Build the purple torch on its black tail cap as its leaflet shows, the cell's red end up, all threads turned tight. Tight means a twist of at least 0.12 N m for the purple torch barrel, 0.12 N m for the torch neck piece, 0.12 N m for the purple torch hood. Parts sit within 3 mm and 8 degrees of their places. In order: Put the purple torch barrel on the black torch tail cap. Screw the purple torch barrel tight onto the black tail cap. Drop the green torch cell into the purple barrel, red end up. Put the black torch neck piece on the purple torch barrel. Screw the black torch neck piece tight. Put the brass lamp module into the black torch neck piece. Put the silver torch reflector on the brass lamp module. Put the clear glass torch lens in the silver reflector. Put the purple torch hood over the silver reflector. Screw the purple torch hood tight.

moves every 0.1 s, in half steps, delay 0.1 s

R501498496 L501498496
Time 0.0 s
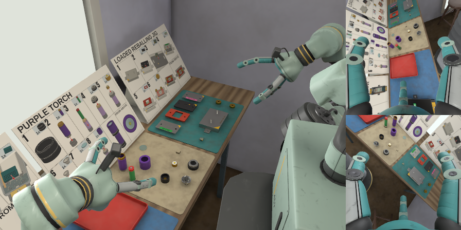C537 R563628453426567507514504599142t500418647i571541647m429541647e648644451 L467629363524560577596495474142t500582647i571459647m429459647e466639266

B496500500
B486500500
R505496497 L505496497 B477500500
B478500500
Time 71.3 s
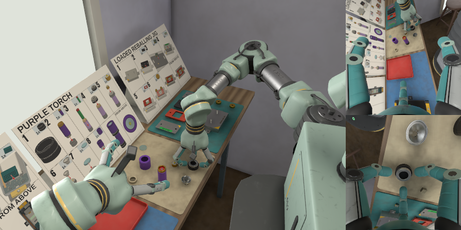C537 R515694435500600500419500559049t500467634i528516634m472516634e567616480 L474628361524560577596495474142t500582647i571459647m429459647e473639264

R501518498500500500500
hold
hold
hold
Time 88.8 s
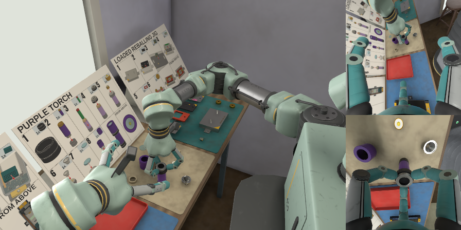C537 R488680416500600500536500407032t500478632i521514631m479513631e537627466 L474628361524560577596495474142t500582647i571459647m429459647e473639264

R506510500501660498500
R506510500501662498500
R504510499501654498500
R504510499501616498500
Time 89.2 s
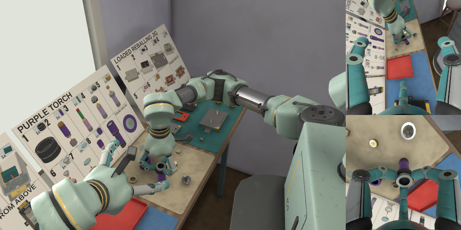C537 R488680416499600500455499410032t500478631i521514631m479513631e537634465 L474628361524560577596495474142t500582647i571459647m429459647e473639264

R505510497501570498500t500511493i484492490m516494493
hold
hold
hold
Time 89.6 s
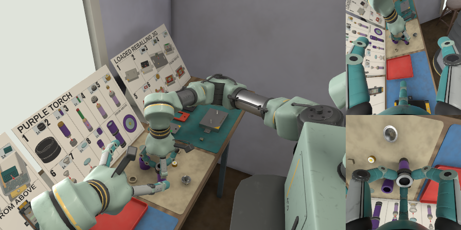C537 R488680416499600500424499435032t500478631i521514631m479513631e537638465 L474628361524560577596495474142t500582647i571459647m429459647e473639264

Ri483491490
Rt500508495i487493493m513496495
R503504499t500503499i495497498m505498499
R503500499t500499500i501500500m500500501
R501498498t500498500i502501500m498501500
R501498498501492498500t500496500i503502500m497502500
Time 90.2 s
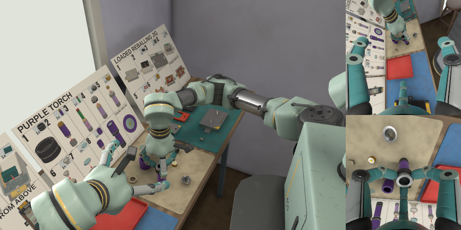C537 R488680416500600500424500435034t500477632i522514632m479513631e537638464 L474629361524560577596495474142t500582647i571459647m429459647e473639264

R501498496500454500500t500496500i503502500m496503500
R501498496500408500500t500491502i507504504m493504504
R501496498500370500500i504502502m495502502
R503496499500352500500
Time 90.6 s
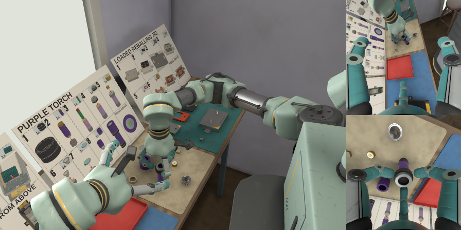C537 R488680416500600500442500418046t500470633i527517634m473517633e536637465 L474628361524560577596495474142t500582647i571459647m429459647e473639264

R503496499500344500500t500499501i500499500
R503498499500342500500
R503498499500340500500
R503498499500342500500
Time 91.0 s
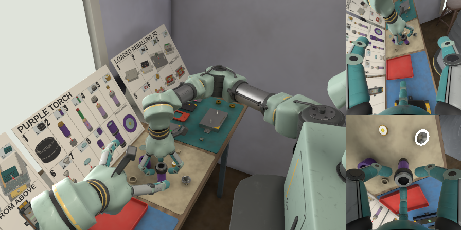C537 R488680416500600500519500402050t500467634i528517634m472517634e537630466 L474628361524560577596495474142t500582647i571459647m429459647e473639264

R503498499500342500500
R503498499500342500500i501500500
R503496499500340500500
R501496498500340500500
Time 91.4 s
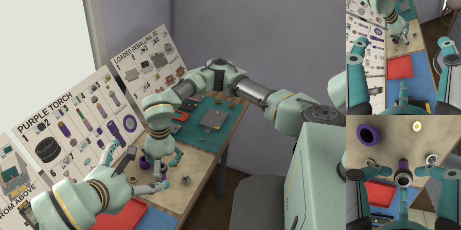C537 R488680416500600500585500447050t500467634i528516634m471517633e537624466 L474628361524560577596495474142t500582647i571459647m429459647e473639264

R500496500500340500500
R500498500500340500500
R502498501500340500500
R503498499500340500500
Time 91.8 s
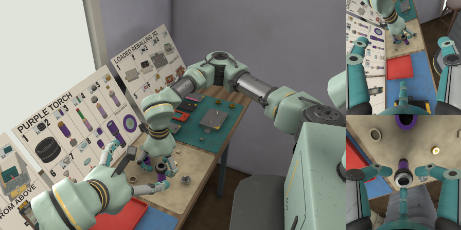C537 R488680416500600500596500527050t500467634i529516634m471517633e537618466 L474628361524560577596495474142t500582647i571459647m429459647e473639264

R503496499500340500500
R503498499500340500500
R503496499500342500500
R503498499500342500500
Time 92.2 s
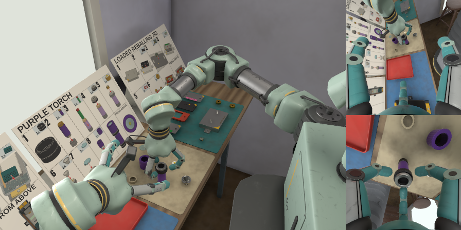C537 R488680416500600500545500589050t500467634i529516634m471517633e537613466 L474628361524560577596495474142t500582647i571459647m429459647e473639264

R503498499500342500500
R503498499500340500500
R503498499500340500500
R503496499500340500500
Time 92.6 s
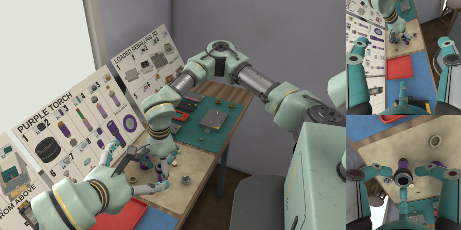C537 R488680416499600500465500594050t500467634i529516634m471517633e537609466 L474628361524560577596495474142t500582647i571459647m429459647e473639264

R503496499500340500500
R501496498500340500500
R501498498500340500500
R500498500500348500500
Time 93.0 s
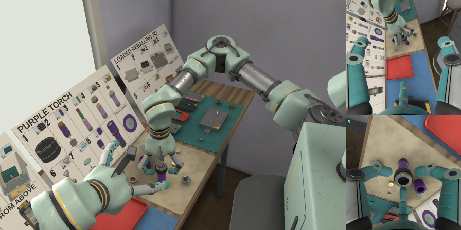C537 R488680416499600500407499537050t500467634i529516634m471517633e536605465 L474628361524560577596495474142t500582647i571459647m429459647e473639264

R502498501500386500500
hold
hold
hold
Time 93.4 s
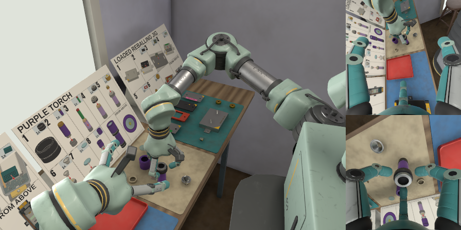C537 R488680416500600500402500480050t500467634i529516634m471517633e536602464 L474628361524560577596495474142t500582647i571459647m429459647e473639264

hold
hold
Rt500504498i496498498m504497499
Rt500511498i490495498m509494499
Rt500504498i493496497m506496497
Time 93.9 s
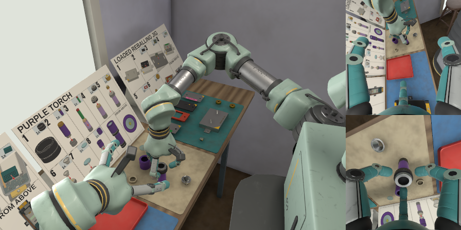C537 R488680416500600500403500478046t500470633i527515633m473515633e536602464 L474628361524560577596495474142t500582647i571459647m429459647e473639264

Rt500498500i498499500m502499500
Rt500504499i497498499m503499499
Rt500513496i489494494m512494494
Rt500519491i481489487m520489487
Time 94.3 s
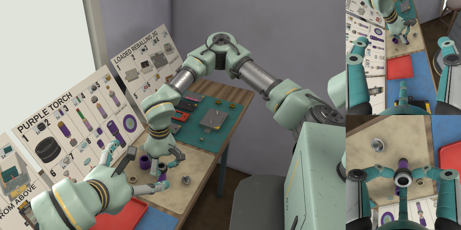C537 R488680416500600500403500478037t500473632i523513632m477513632e536602464 L474628361524560577596495474142t500582647i571459647m429459647e473639264

Rt500519489i477486482m523486482
Ri478487484m522487483
Rt500515491i480489487m518488487
Rt500516490m519488486
